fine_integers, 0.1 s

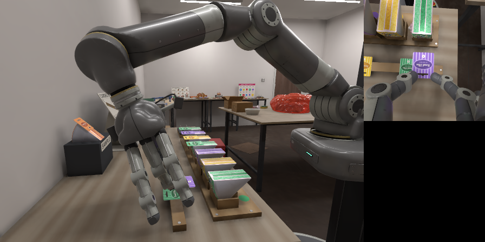R 555 322 875, -38 -12 -92, -31 95 0, 25, tips 0 -26 176, 30 117 163, 0 23 178, -30 117 163. Base. Camera 453 682 1071, 18 -96 -19, -98 -18 -1
55526,32197,87540,4348,-27002,843,2542,0,-2559,17612,3034,11692,16335,0,2313,17832,-3034,11720,16308,0,0,0

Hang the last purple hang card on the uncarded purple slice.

54919,27808,90164,4324,-26938,872,1056,0,-2326,17529,3034,11608,16434,0,1963,17713,-3034,11635,16393,5,0,0
